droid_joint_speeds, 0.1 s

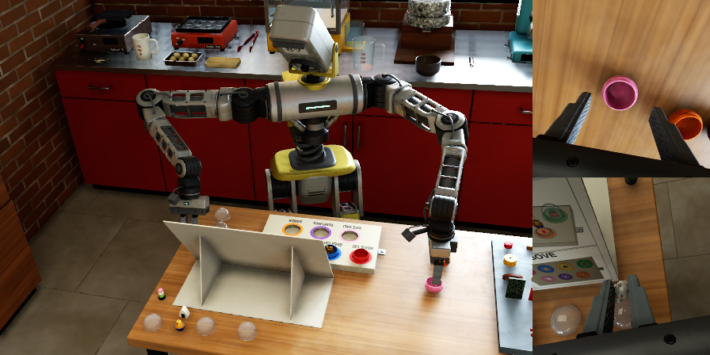R joints 69 102 -89 128 -117 56 52, 340 -427 928, 37 -10 -92, -26 -96 0, 17. L joints 90 28 -108 56 -80 75 -78, 579 238 908, 0 0 -100, -97 26 0, 68. Torso joints 442. Base. Camera 1750 -257 2034, -83 4 -55, 9 99 -7

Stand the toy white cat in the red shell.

[-0.02, -0.44, 0.19, 0.26, 0.05, 0.27, -0.18, 0.94, 0.00, 0.00, 0.00, 0.01, 0.00, 0.00, 0.00, 0.38, 0.000, 0.000, 0.000, 0.00]
